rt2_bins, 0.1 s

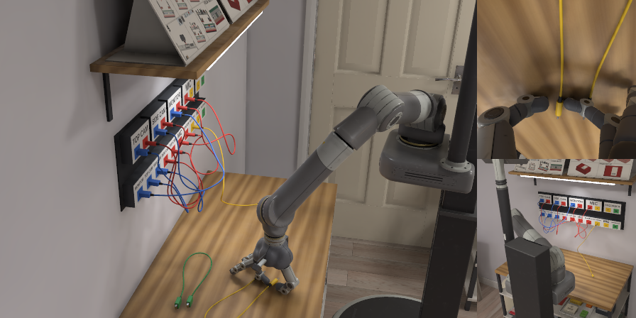R 392 513 784, 3 -11 -99, 96 -28 6, 24, tips 0 -25 157, 30 125 157, 0 23 160, -30 125 157. Base. Camera -6 1846 1852, 32 -85 -42, -93 -36 1

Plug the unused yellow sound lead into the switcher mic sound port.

0 128 128 128 128 128 128 210 128 128 128 128 128 128 128 128 128 128 128 128 128 128 128
